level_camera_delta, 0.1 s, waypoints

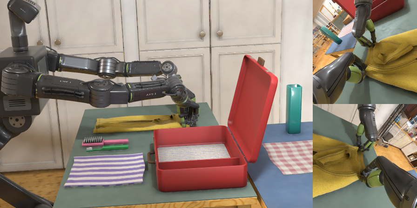R 91 655 1957, -1 100 6, 55 -5 84, 0, tips 15 37 125, 21 51 126, 8 52 126, -13 47 122, -28 48 110. L 88 654 2083, 1 100 -6, -61 5 79, 0, tips 9 -48 120, 21 -55 126, 4 -59 127, -12 -50 122, -27 -52 109. Base. Camera 672, -1 28 96, 100 5 0

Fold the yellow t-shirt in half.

R498478500500500500499t505540479i497477489m497489494r500500500l500500500 L498475500499500500500t509474486i499521491m501515493r500500500l500501500 B501500500
